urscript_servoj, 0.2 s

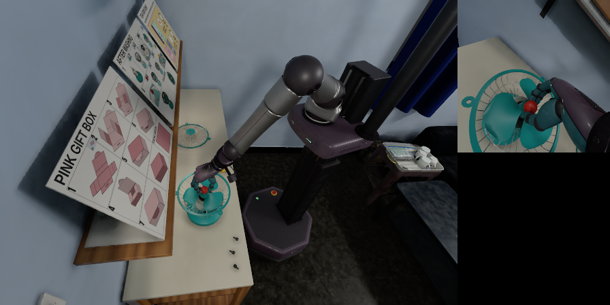R joints -25 61 -22 104 -11 -17 39, 580 42 179, 0 -1 -100, 99 -14 0, 24, tips 18 26 124, 24 66 125, 6 65 124, -9 40 60, -21 39 54. Torso joints 895. Base. Camera 730 540 957, -30 -62 -73, -93 37 8
servoj([-0.4284, 1.0575, -0.3906, 1.8129, -0.1940, -0.2918, 0.6773])
rq_move(191)
set_thumb([0.018, 0.026, 0.124])
set_index([0.024, 0.066, 0.125])
set_middle([0.006, 0.065, 0.124])
set_ring([-0.009, 0.040, 0.060])
set_little([-0.021, 0.039, 0.054])
set_torso([0.895])
set_base([0.000, 0.000, 0.0000])

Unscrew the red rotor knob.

servoj([-0.1141, 1.0178, -0.1657, 1.7890, -0.7659, -0.4171, 0.5824])
rq_move(231)
set_thumb([0.015, 0.041, 0.120])
set_index([0.022, 0.058, 0.122])
set_middle([0.006, 0.060, 0.123])
set_ring([-0.010, 0.041, 0.058])
set_little([-0.021, 0.039, 0.053])
set_base([0.000, 0.000, -0.0002])
